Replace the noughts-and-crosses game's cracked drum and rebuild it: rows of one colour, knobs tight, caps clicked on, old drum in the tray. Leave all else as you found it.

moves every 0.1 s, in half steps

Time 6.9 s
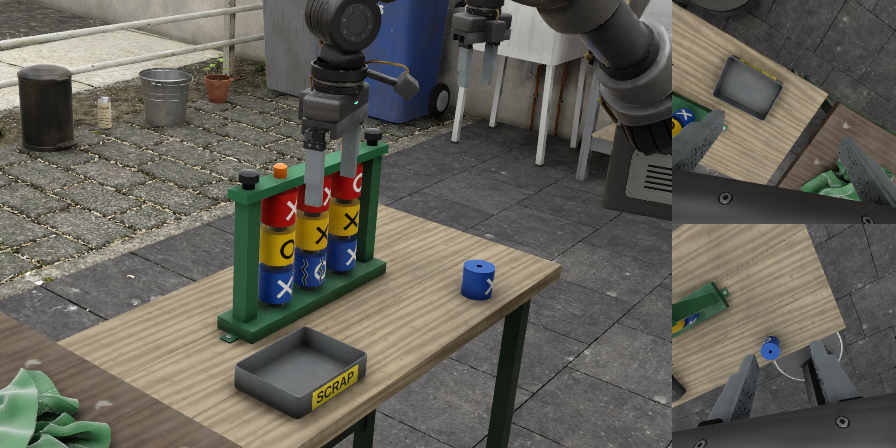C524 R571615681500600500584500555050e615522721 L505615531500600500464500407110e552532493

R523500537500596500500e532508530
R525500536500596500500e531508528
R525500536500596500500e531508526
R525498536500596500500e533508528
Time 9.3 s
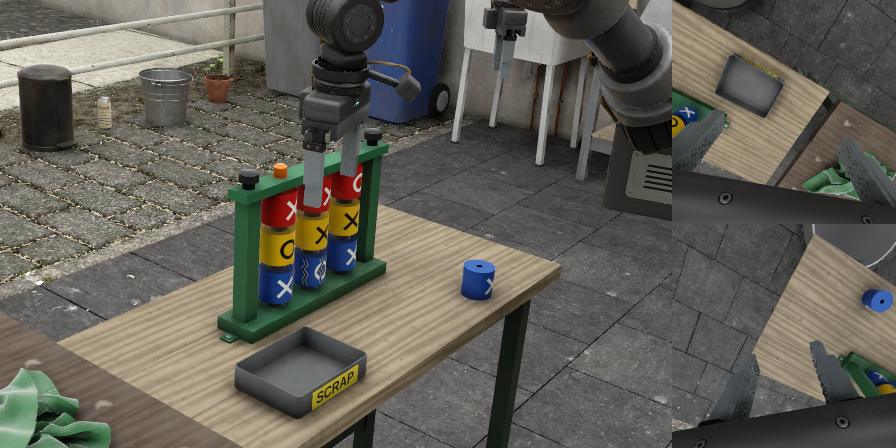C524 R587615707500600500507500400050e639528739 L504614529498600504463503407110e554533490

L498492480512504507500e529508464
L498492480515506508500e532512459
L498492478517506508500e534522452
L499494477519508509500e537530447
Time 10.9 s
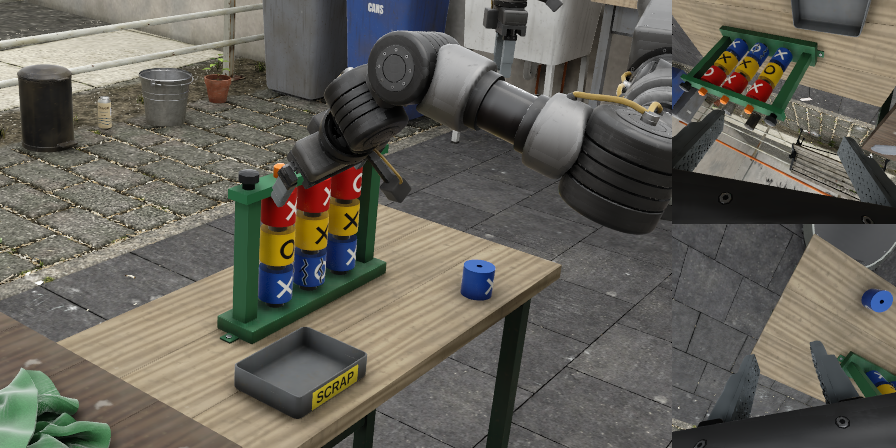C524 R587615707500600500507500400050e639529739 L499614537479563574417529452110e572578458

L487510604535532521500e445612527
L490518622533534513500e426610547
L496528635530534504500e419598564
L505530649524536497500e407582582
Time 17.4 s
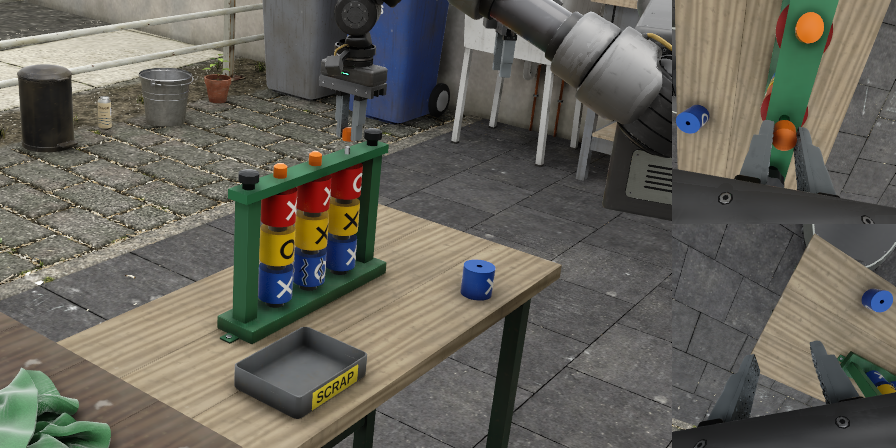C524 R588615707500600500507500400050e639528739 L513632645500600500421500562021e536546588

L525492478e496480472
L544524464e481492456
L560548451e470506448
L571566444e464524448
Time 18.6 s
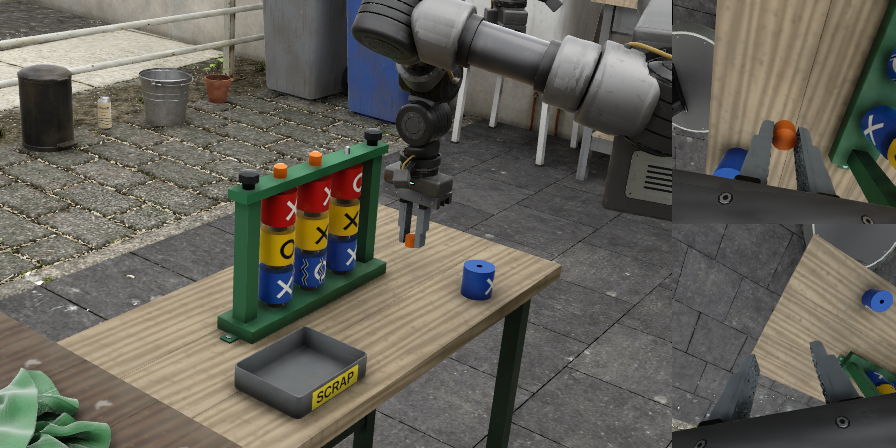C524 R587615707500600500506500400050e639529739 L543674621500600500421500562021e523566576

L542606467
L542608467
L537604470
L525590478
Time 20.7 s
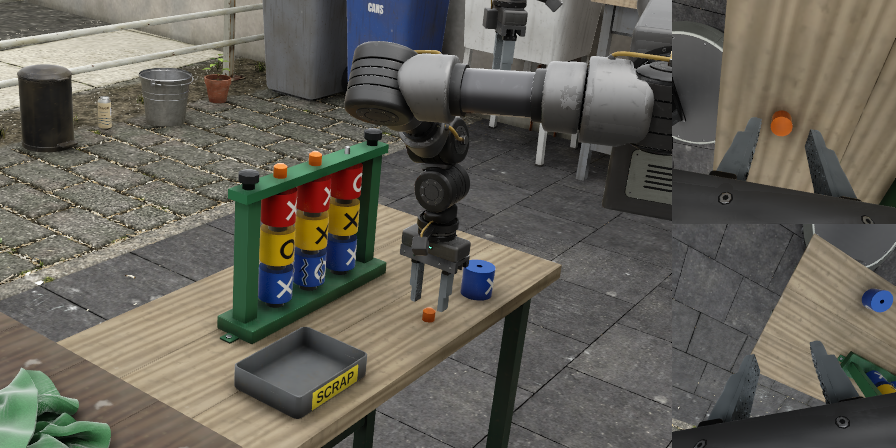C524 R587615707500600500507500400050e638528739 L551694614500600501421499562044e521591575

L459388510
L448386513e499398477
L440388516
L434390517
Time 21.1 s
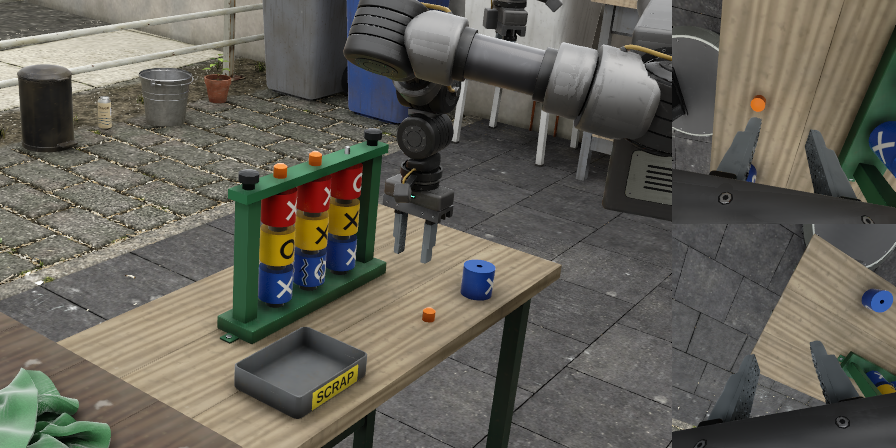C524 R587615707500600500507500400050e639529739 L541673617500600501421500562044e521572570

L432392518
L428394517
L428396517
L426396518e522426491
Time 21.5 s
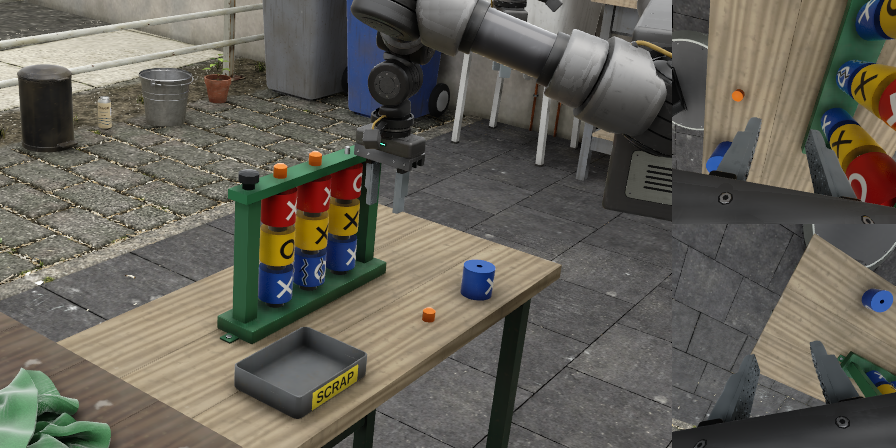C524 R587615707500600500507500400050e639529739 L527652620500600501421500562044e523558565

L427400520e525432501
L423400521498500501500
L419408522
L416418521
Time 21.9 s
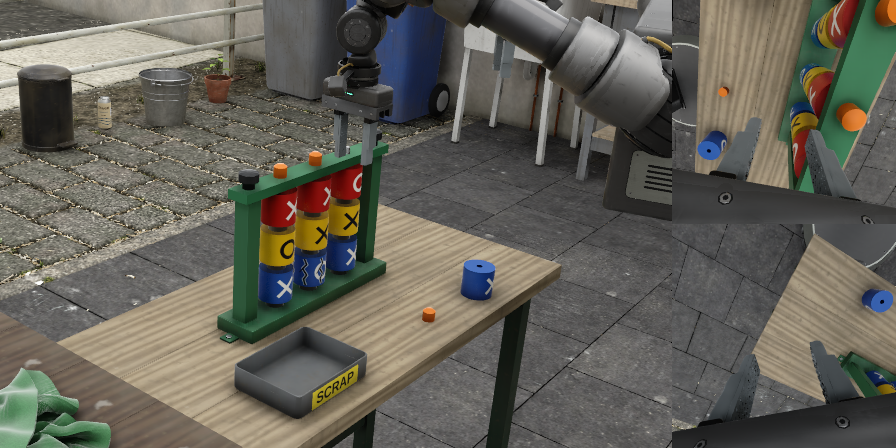C524 R587615707500600500507500400050e639529739 L512634624500600500421500562044e528546566

L420450519
L430486517
L448526513
L465550508
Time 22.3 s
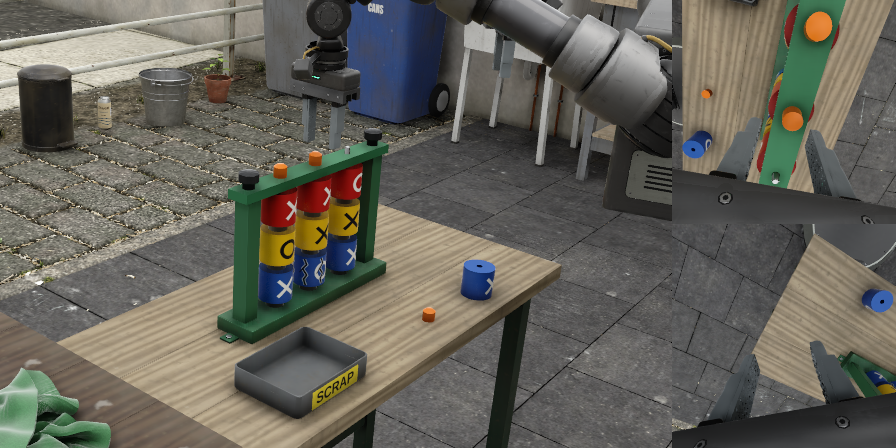C524 R587615707500600500507500400050e639528739 L500632627501600500421501562044e530546573

L482552503
L492538500501500502465
L500518500
L502508499
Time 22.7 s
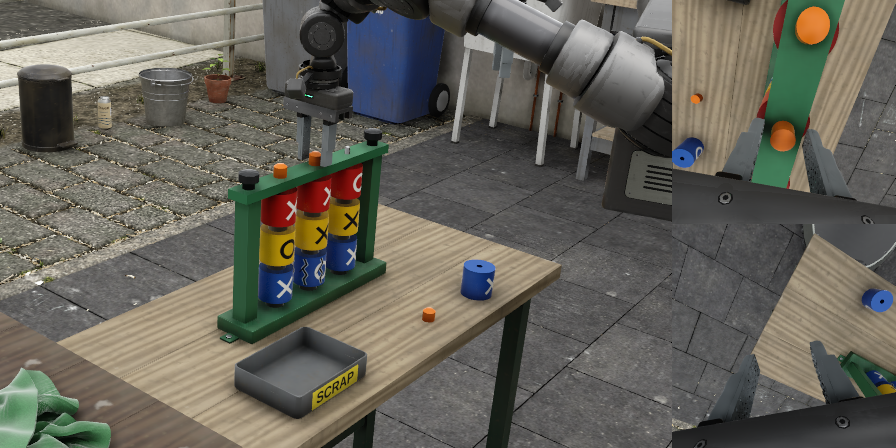C524 R587615707500600500507500400050e639528739 L499639627500600500421500562031e528551574

hold
hold
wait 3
L500490500
L500476500
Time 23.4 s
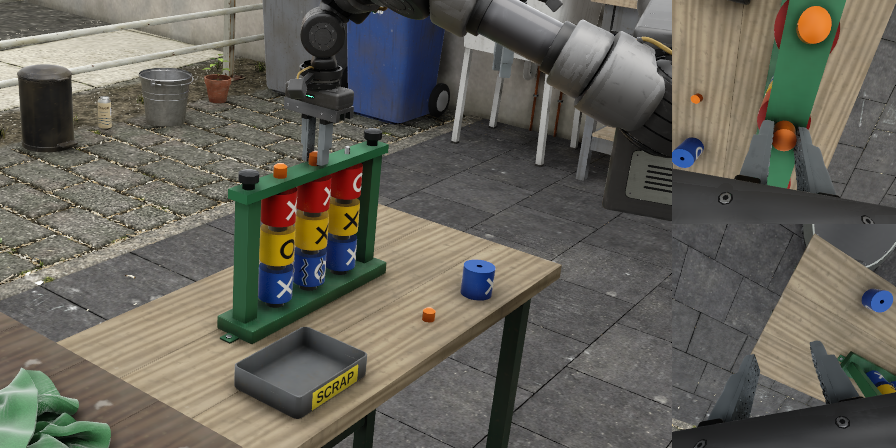C524 R587615707500600500507500400050e639529739 L499639627500600500421500562021e528551574

L500460500
L504448499
L515466494500500500500
L530488487e501480477
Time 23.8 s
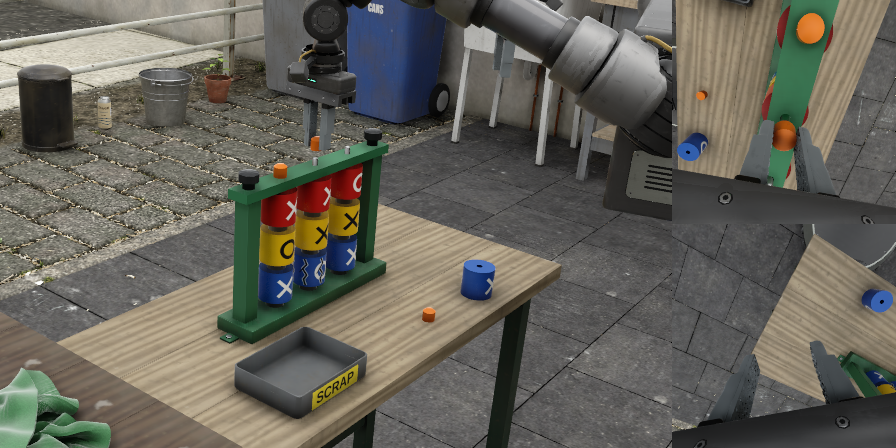C524 R588615707500600500507500400050e639528739 L500632627500600500421500562021e529547573

L553520476e490492459
L573544466
L584566460
L583576463
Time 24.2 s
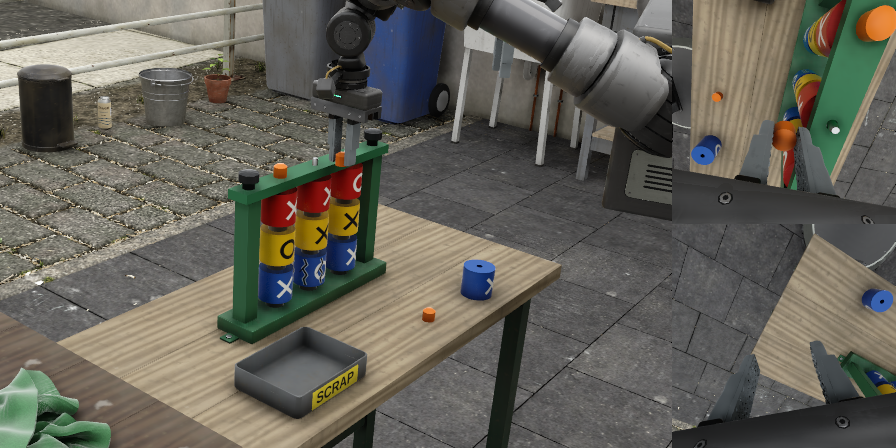C524 R587615707500600500507500400050e639528739 L512638621500600500421500562021e526548564

L578586467
L572592468e479550485
L566598470
L563602473
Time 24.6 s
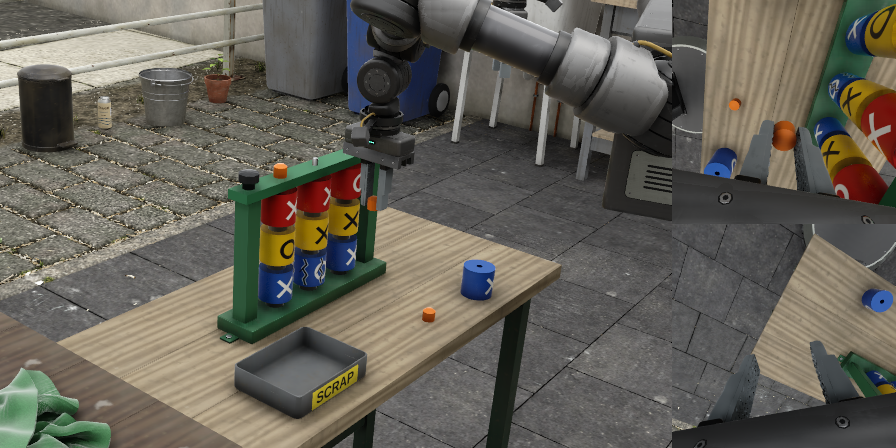C524 R587615707500600499506499400050e639529739 L526656615500600500421500561021e522557561

L559604474
L555606475
L551608476e491580517
L548610479e492584517
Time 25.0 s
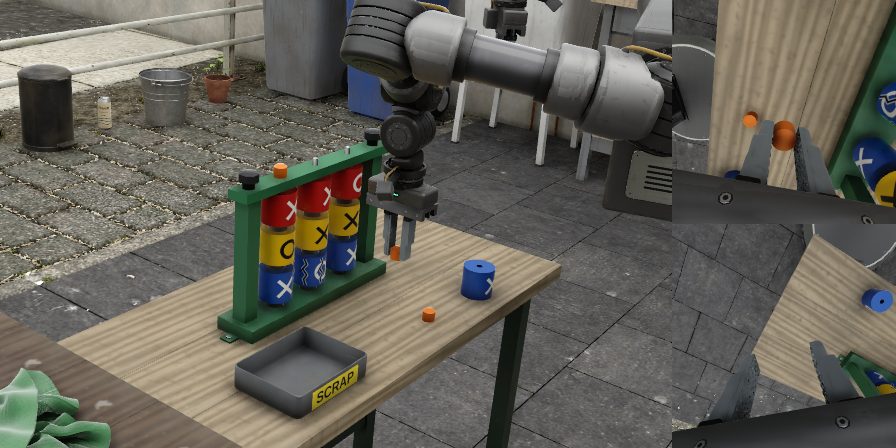C524 R587615707500600500507500400050e639529739 L537676611500600500421500561021e519572563

L542612481e497590520
Re500500500 L535608483e500590515
L522594489
L511572495
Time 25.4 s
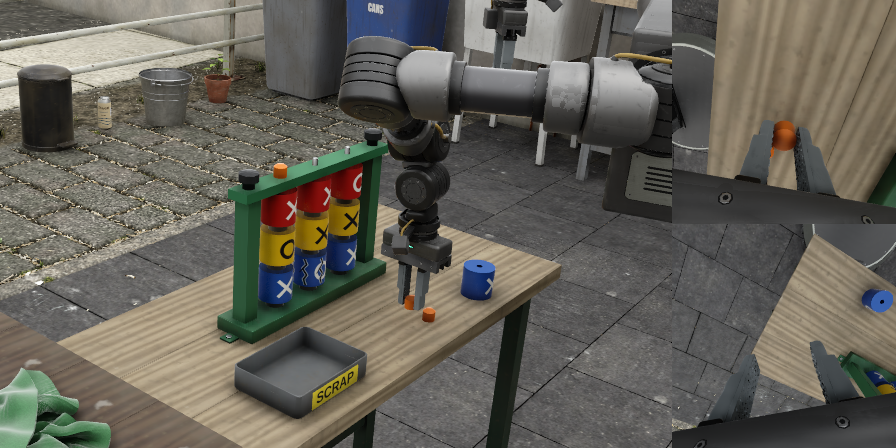C524 R587615707500600500507500400050e639529739 L543696608501600500421501562021e519589566

L504546499
L502528499
hold
hold
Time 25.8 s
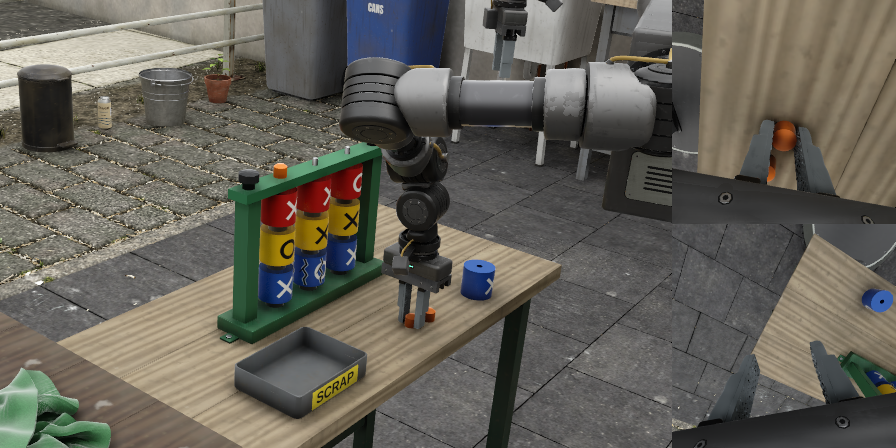C524 R587615707500600500507500400050e639529739 L544703608500600500421500562021e519595567

hold
L499500498500500500523
hold
hold
hold
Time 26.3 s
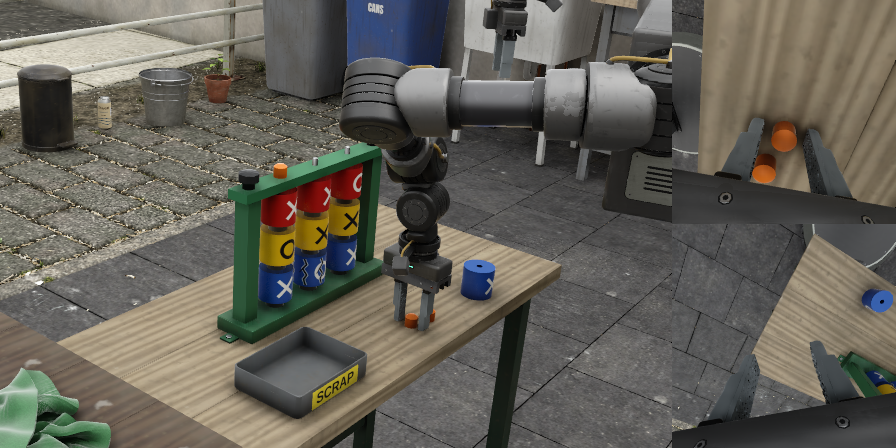C524 R587615707500600500507500400050e639529739 L544703607500600500421500562044e519595566

hold
hold
L500498500
L500486500
L498468501
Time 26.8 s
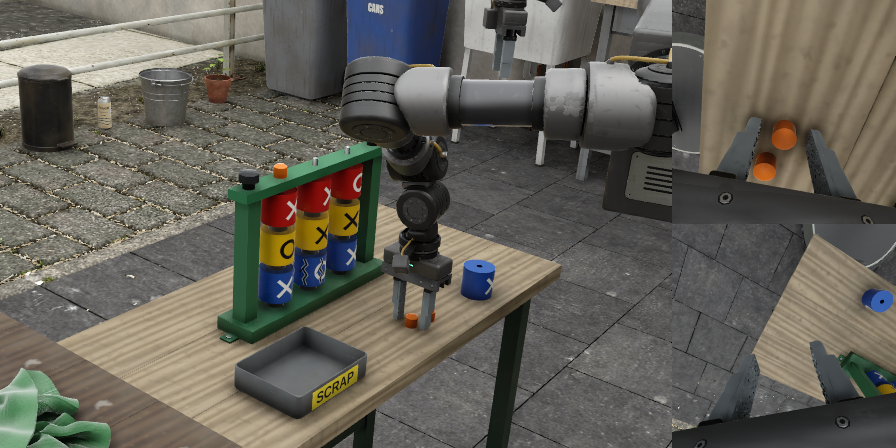C524 R587615707500600500507500400050e639529739 L544702607500600500421500562044e519594566

L492436502
L484412501
L469396501e495408476
L458394500e498404471
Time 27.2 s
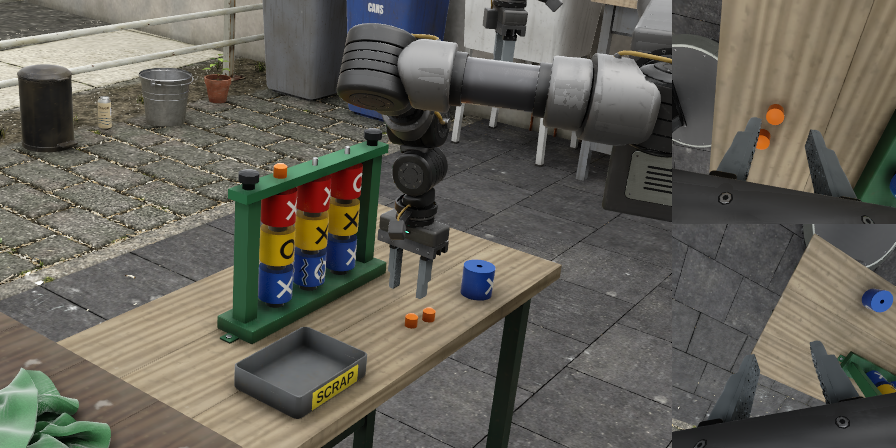C524 R587615707500600500507500400050e639529739 L540685608500600500421500562044e518582563

L447394503e504404472
L440398503
L436402502
L432400503
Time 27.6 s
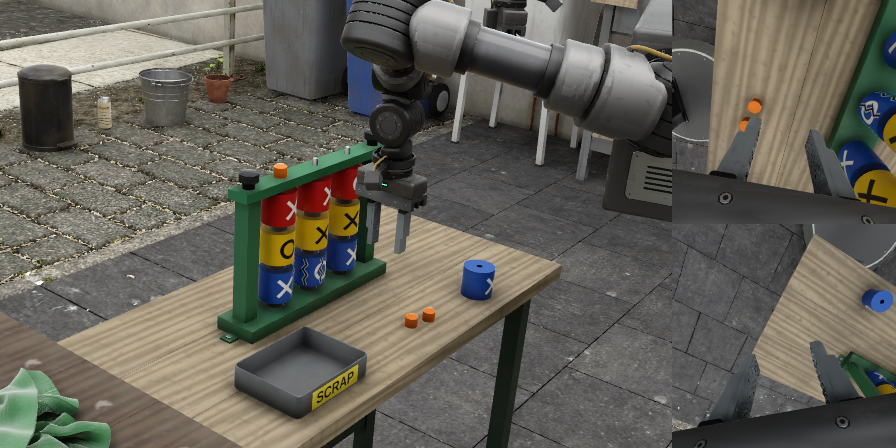C524 R587615707500600500507500400050e639529739 L529665608500600500421500562044e519565557

L430404502
L428406503
L423410502
L420414503e518446497
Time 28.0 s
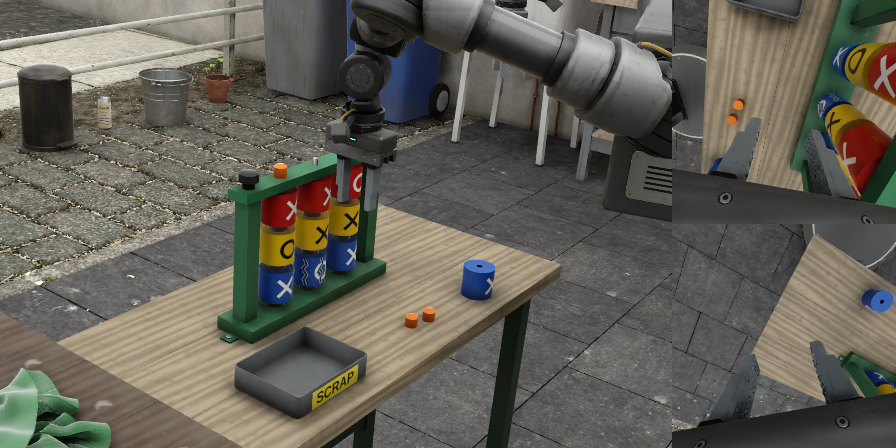C524 R587615707500600500507500400050e639529739 L515648608501600500421500562044e522554553

L416418504
L414422505
L407428505
L405438503
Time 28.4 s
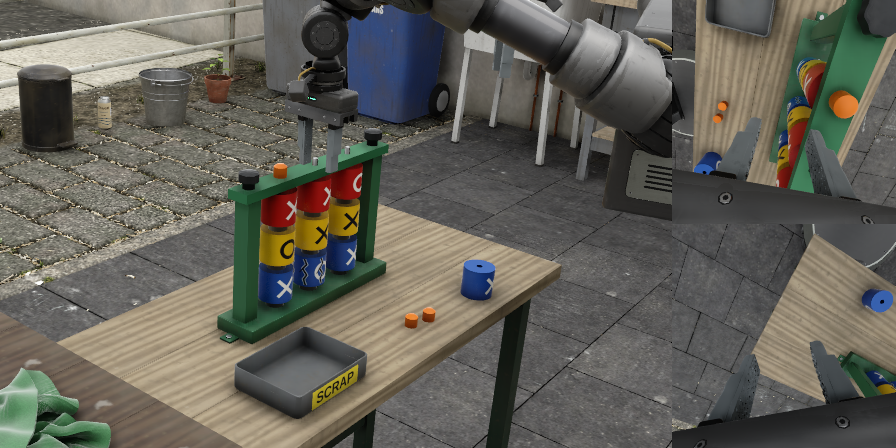C524 R587615707500600500506500400050e638528739 L498633609501600500421500562044e525546555

L413462503
L428492503
L452526502
L475550501
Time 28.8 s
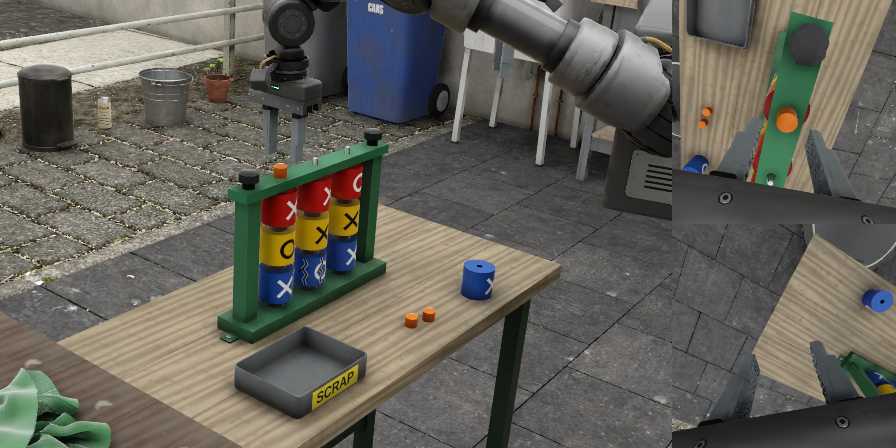C524 R587615707500600500507500400050e638528739 L486633609501600500421501562044e526548563

L494550500
L498534499501500502465
L499514498
L502506499
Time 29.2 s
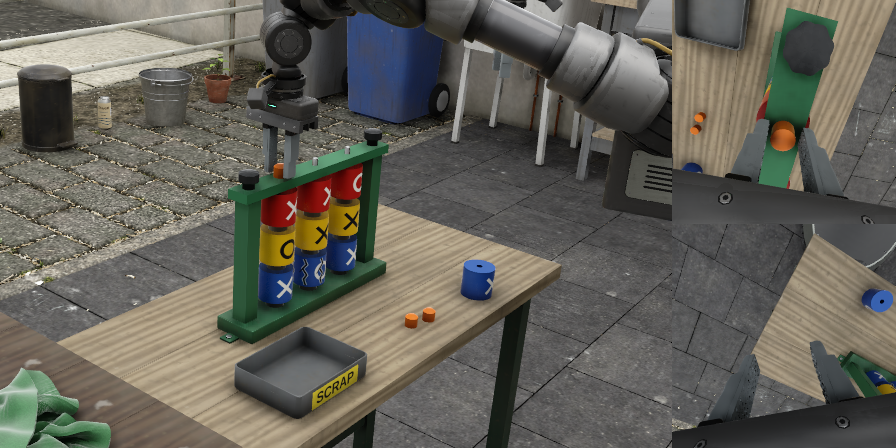C524 R587615707500600500507500400050e639528739 L485639609500600500421500562023e524552563

L502502501
hold
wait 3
L501490502
L501476502
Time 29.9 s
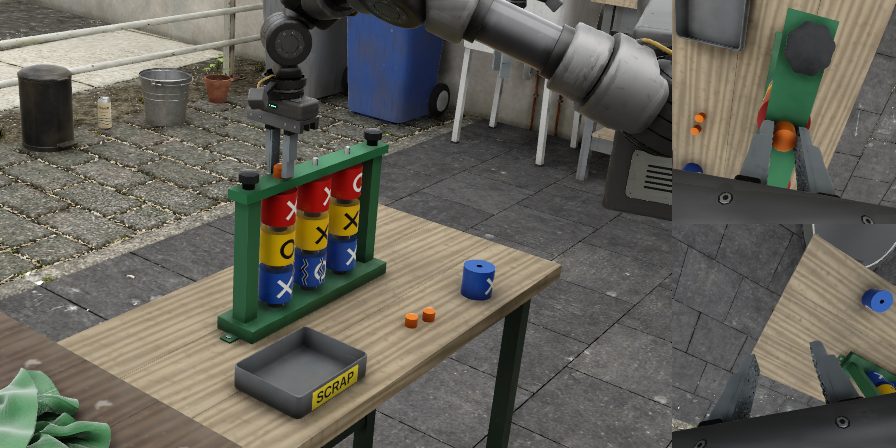C524 R587615707500600500507500400050e638528739 L485639609500600500421500562021e524552563

L501460502e512472505
L504448501e516464504
L517466495
L533490484
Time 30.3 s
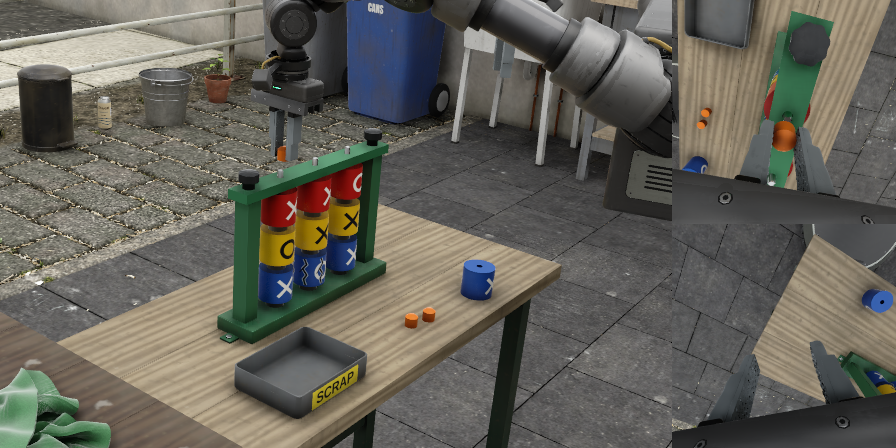C524 R588615707500600499506499400050e639529739 L487631609500600500421500562021e526547562

L555522473
L575546465
L589566461
L589576461
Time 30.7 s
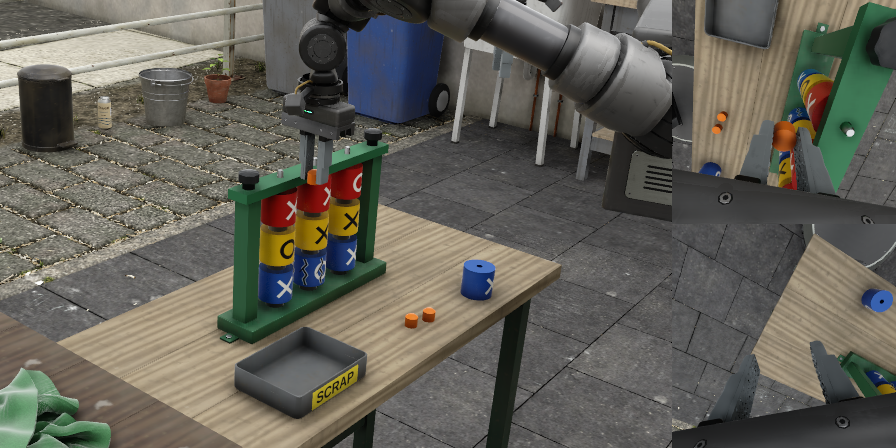C524 R587615707500600500507500400050e639529739 L501640603499600500421499562021e524548550

L582584465e481542458
L576592469e483544470
L571598471e482552482
L567602472e483562491
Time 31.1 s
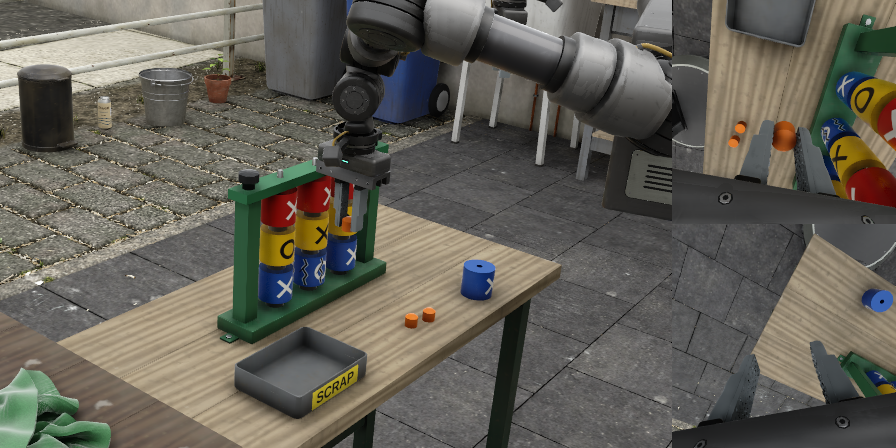C524 R587615707500600500506500400050e639529739 L515658597500600500421500562021e521557544

L563606473
L559606474
L556606477
L554608478
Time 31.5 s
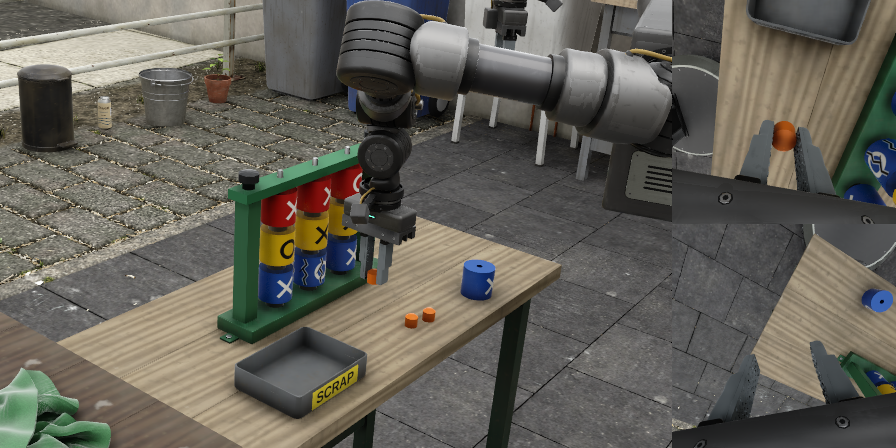C524 R587615707500600500507500400050e639529739 L527679592500600500421500562021e517571543

L552610478e491604498
L546604480e498602499
L535592485
L522574489
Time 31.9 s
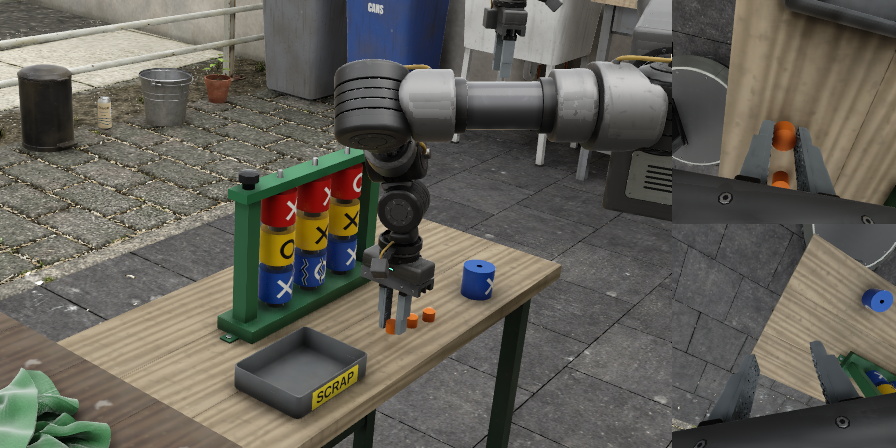C524 R587615707500600500507500400050e639529739 L535698589500600500421500562021e516590544

L510548497
L506528498
L500510500
hold
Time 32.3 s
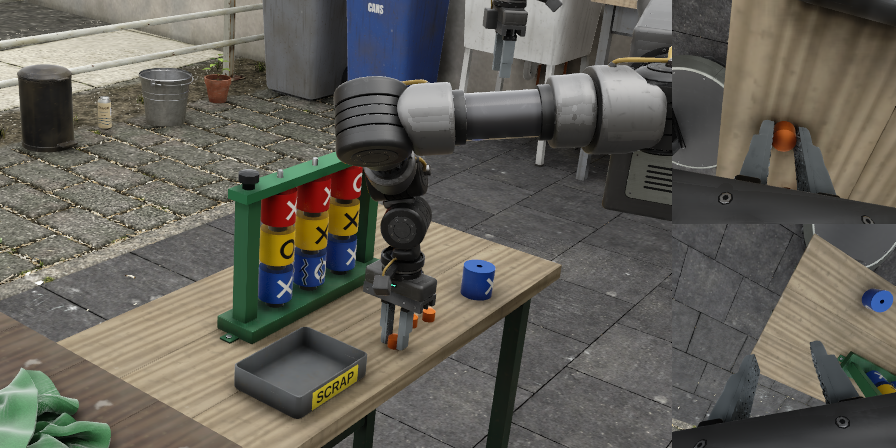C524 R587615707500600500507500400050e639529739 L536703589500600500421500562021e517596544

hold
L500502500500500500523
hold
hold
hold
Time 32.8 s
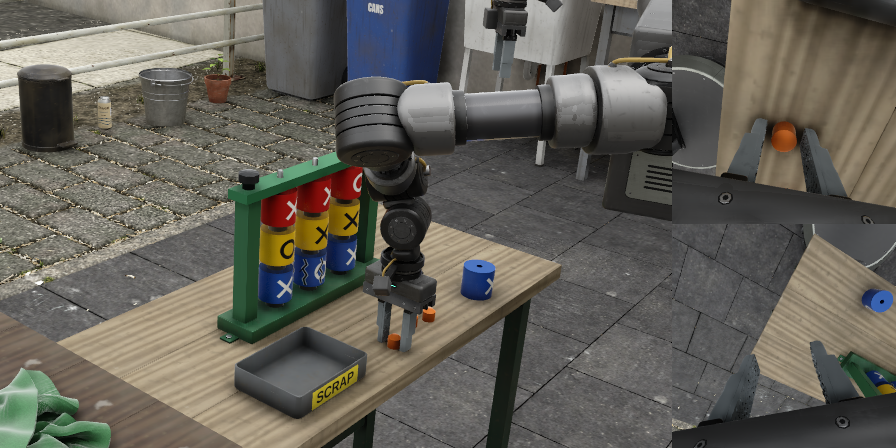C524 R587615707500600500507500400050e639529739 L536703589500600500421500562041e517596544

hold
L500498500
R494500495 L500490500
R484502488 L500474500
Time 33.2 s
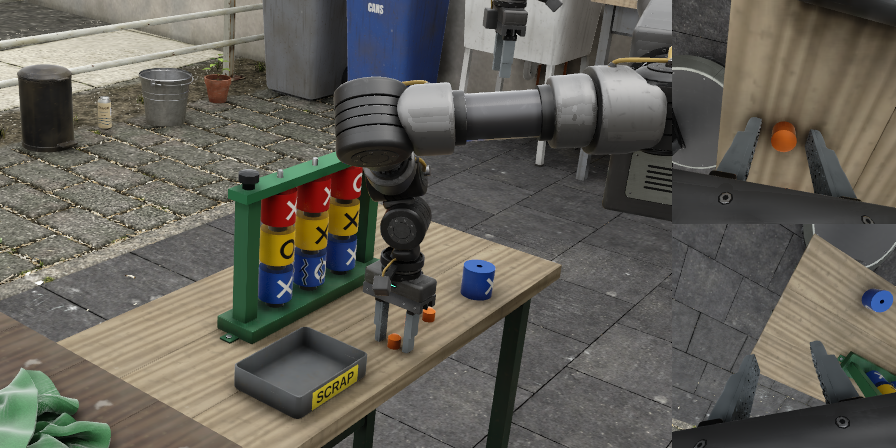C524 R587615707500600500506500400050e638528739 L536703589500600500421500562044e517596544

R473504479 L494446500500510500500
R467506474 L483420499500532500500
R459506468 L470402498500558500500
R449508461 L462404499499580498500e502406487
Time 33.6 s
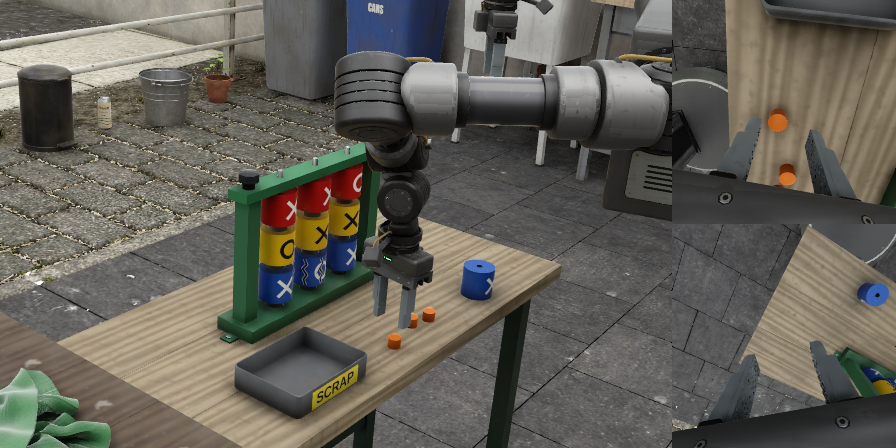C524 R581616702500600500506500400050e631528736 L533689589500600500434500575044e516585541

R439510456 L454410499499592498500
R431510452 L448414499500598500500
R431512450e429500452 L445418498500598500506
R431510450 L443416498500600500500
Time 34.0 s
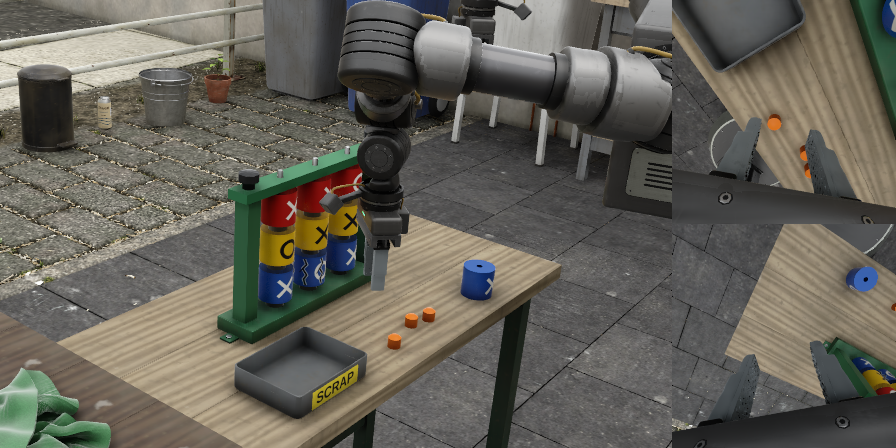C524 R569618693501600500506500400050e617527728 L523673588500600500490500599044e518569538

R433510449501500502500 L443418498500600500500
R433510451 L441418499500600500500e519430492
R433512451 L439420499498600501500e516444491
R433512451 L437420500498600501500e515456494
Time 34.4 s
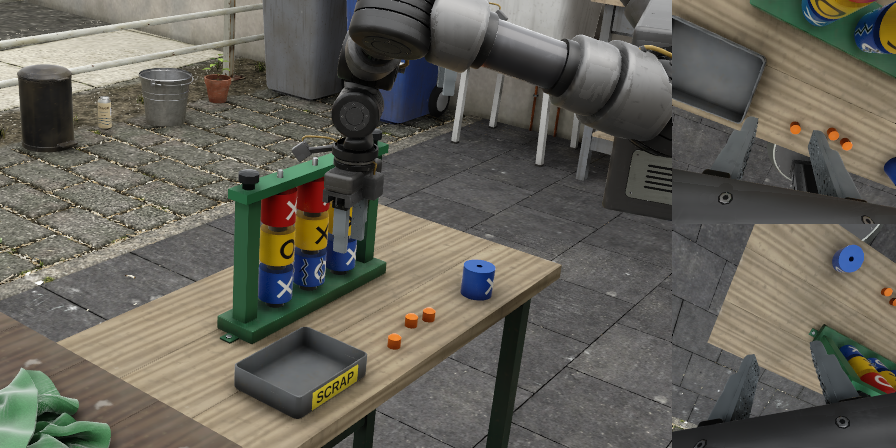C524 R556620684500600500506500400050e604528719 L512657588500600500552500585050e521556536

R433512449 L437424500500600500500e514460498
R433512449 L436424502500600500500
R433512449 L434424503500600500500e515458514
R433512451 L433428507500600500500e513468521
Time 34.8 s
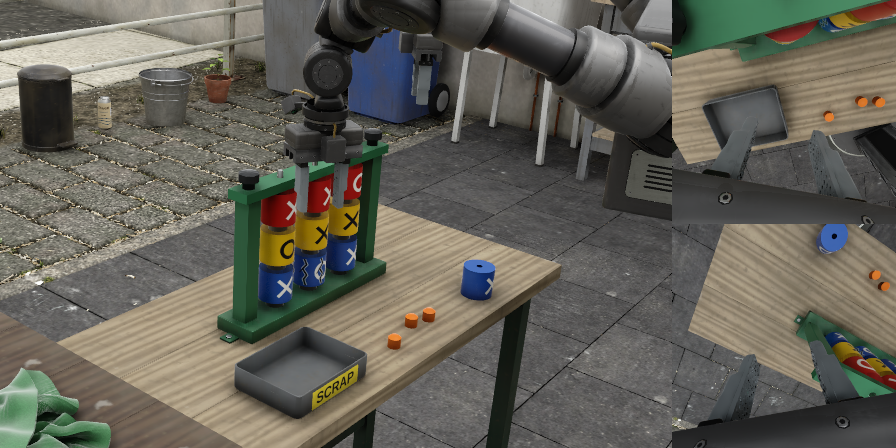C524 R544622674500600500506500400050e593531708 L500642588500600500593500536050e524548537

R433512451 L430432510500600500500
R433514451 L424436512501600502500
R436516454 L420444519501598502500e508482562
R444514460 L416458527500592500500
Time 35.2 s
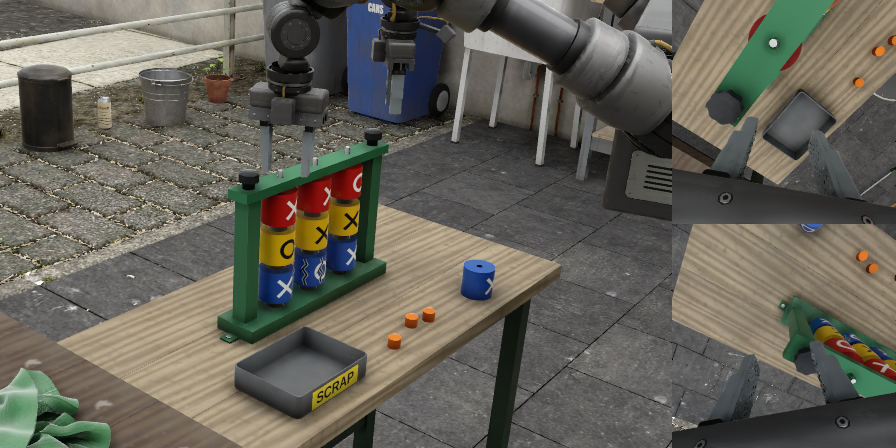C524 R531625664500600500506500400050e583535695 L486630590500600500596500472050e526543544

R455512467 L423474529498574501500
R471512479e478524475 L438492525498544501500
R485508490e485520490 L463500515501520502500
hold
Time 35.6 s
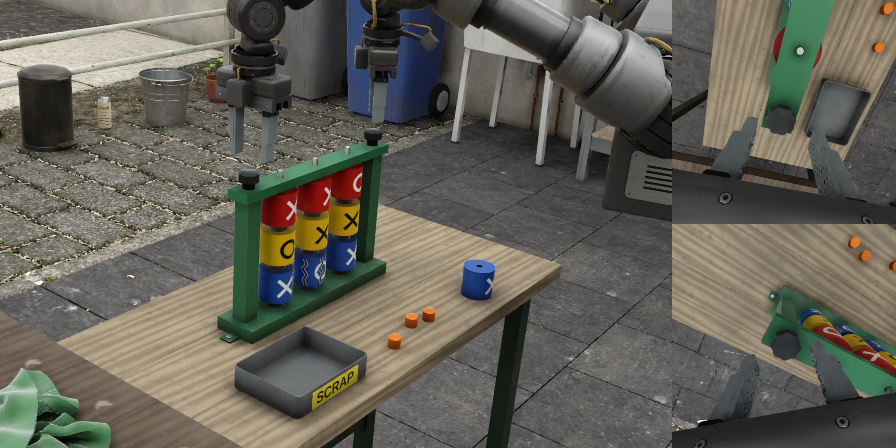C524 R525627660500600500506500400050e578539689 L474627595500600500581500441050e526545559

L498500499
hold
hold
hold
